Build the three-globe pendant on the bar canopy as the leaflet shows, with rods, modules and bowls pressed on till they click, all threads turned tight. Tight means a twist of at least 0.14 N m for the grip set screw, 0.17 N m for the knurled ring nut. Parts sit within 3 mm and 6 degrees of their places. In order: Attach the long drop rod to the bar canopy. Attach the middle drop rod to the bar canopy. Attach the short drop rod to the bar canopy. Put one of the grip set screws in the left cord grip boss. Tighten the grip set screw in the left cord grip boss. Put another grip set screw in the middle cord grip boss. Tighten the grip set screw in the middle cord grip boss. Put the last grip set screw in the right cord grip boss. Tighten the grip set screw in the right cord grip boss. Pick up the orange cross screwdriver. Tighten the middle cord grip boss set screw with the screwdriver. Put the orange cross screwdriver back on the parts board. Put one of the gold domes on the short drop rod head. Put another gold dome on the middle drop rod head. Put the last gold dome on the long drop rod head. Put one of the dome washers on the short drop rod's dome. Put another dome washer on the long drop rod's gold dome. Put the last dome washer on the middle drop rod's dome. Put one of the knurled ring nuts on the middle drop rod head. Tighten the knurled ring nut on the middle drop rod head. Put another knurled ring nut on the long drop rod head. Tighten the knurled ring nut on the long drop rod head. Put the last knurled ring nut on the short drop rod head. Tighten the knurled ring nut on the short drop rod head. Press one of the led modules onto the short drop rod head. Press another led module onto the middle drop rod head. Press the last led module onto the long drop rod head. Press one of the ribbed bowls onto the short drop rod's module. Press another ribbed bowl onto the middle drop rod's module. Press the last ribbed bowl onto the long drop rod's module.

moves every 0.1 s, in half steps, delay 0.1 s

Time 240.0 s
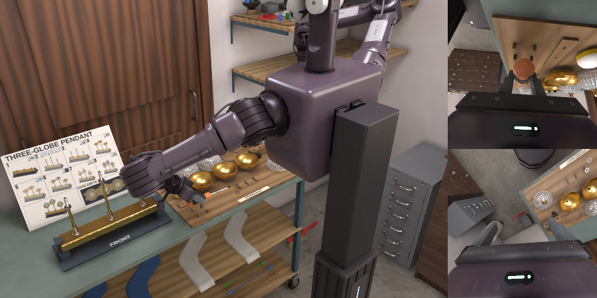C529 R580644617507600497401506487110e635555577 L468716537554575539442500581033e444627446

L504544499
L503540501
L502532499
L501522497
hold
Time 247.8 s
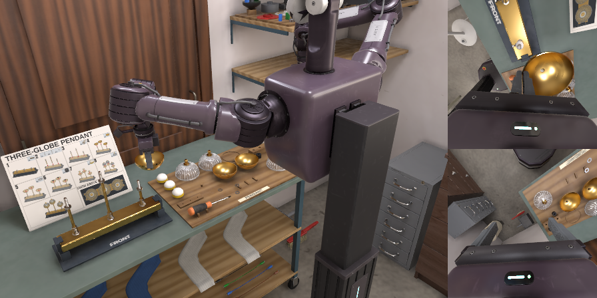C529 R580644617507600497401506487110e636556577 L425674534500600501479500598003e438585464

L489490490
hold
L502498499
hold
hold
hold
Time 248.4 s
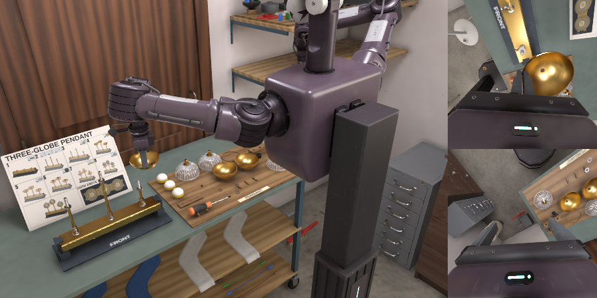C529 R580644617507600497401506487110e636556577 L422673532500600500477500597003e439583463

hold
hold
hold
L504498499
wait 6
L494500476
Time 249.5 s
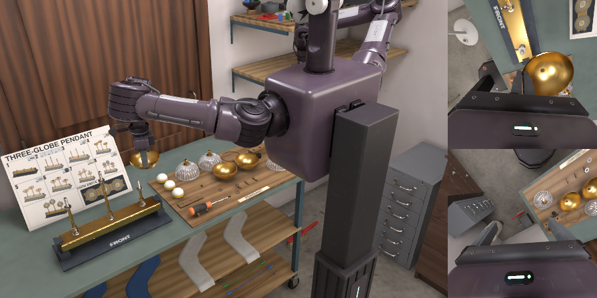C529 R580644617507600497401506487110e636556577 L423673532500600500477500597003e439583463

L485502452
L482504440502500499500
L482506440
L486508449
L491508465
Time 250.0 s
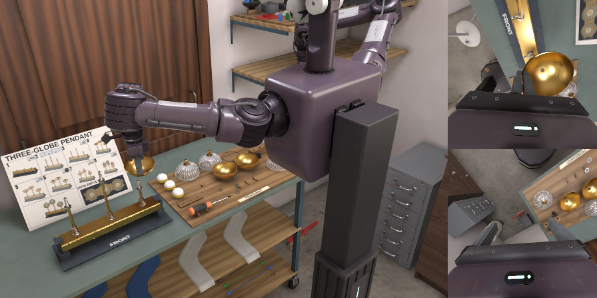C529 R580644617506600497401506487110e636556577 L419674521500600500477500597003e438585452

L496512483
L499516496
L502516499
L502514499
L503508498
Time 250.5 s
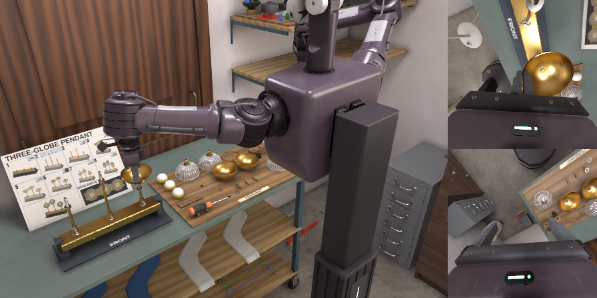C529 R580644617507600496401506487110e635556577 L417678516500600500477500597003e438587449

L503502498
hold
hold
hold
L502512499
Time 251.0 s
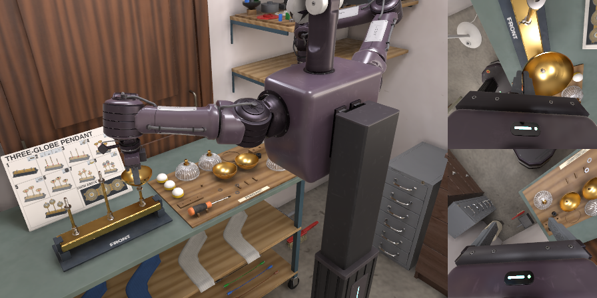C529 R580644617507600497401506487110e635556577 L418679516500600500477500597003e438588449

L502526499
L502528499
L502520499
hold
L502500499
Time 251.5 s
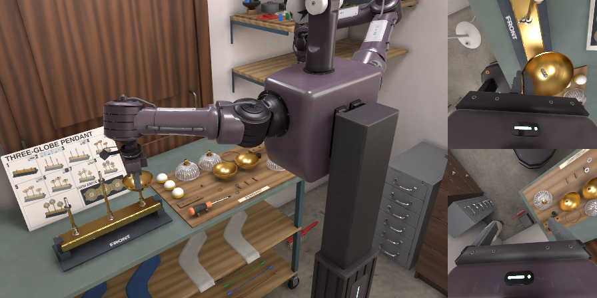C529 R580644617507600497401506487110e635556577 L417685516500600500477500597003e438589450

hold
hold
L502500499500500500517
hold
hold
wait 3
